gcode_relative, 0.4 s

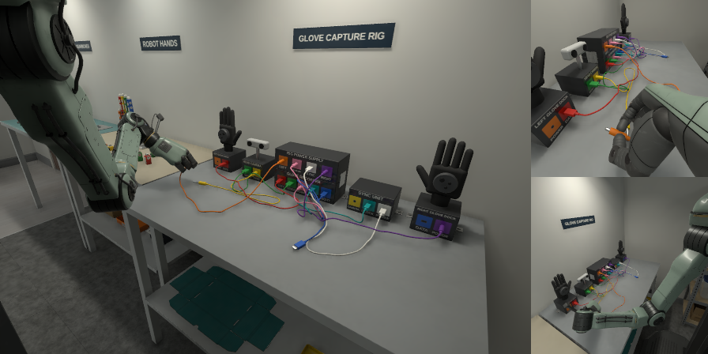R 582 282 64, 59 5 -81, 0 -100 -7, 0, tips 22 43 128, 25 66 131, 8 54 76, -13 52 68. Base. Camera -71 -559 467, 74 53 -40, 59 -81 1

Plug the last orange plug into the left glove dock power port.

G91 G1 X64.5 Y5.5 Z-15.1 A-3.7 B4.6 C-3.4 S0.0
